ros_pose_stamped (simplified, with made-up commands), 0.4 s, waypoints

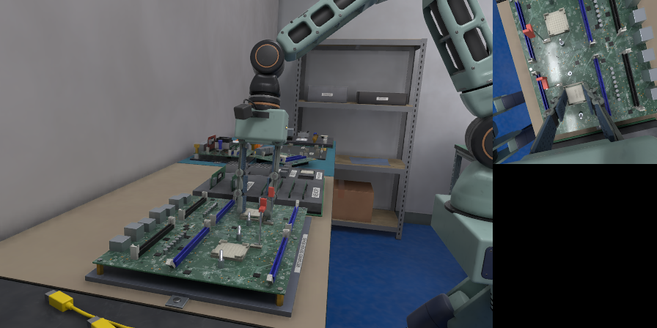R 481 121 29, 1 22 -97, 100 -2 0, 39. Base. Camera 354 792 252, 21 -96 -21, -97 -22 3
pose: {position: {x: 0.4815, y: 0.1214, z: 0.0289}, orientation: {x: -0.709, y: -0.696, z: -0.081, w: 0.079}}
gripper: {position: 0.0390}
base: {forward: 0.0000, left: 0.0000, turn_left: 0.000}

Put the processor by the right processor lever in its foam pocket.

pose: {position: {x: 0.4801, y: 0.1148, z: 0.0542}, orientation: {x: -0.709, y: -0.696, z: -0.082, w: 0.078}}
gripper: {position: 0.0297}
